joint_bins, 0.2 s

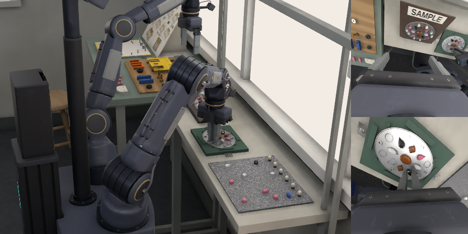R joints -31 39 8 85 -23 70 18, 449 32 25, 0 0 -100, 50 -86 0, 11. L joints -2 24 -3 42 -20 112 -9, 491 351 259, 0 0 -100, 0 -100 0, 110. Torso joints 378. Base. Camera -297 -1476 857, 34 85 -41, 93 -37 1

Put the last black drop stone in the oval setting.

128 128 128 128 128 128 128 61 128 128 128 128 128 128 128 255 128 128 128 128
